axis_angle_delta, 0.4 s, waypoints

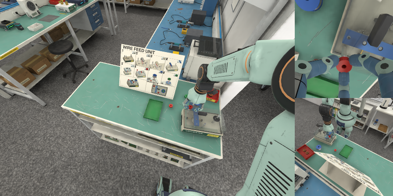R 449 107 946, 0 1 -100, -100 4 0, 19, tips 0 -17 146, 16 8 146, -15 9 146. Base. Camera 41 232 1525, 55 18 -82, 31 -95 0

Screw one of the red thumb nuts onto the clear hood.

position: 0.0 0.0 -0.4; rotation: 0.00 -0.01 -1.00 6.3; gripper: 0.4; thumb: 0.0 1.2 -0.5; index: -1.4 -0.9 -0.8; middle: 1.6 -1.0 -0.9
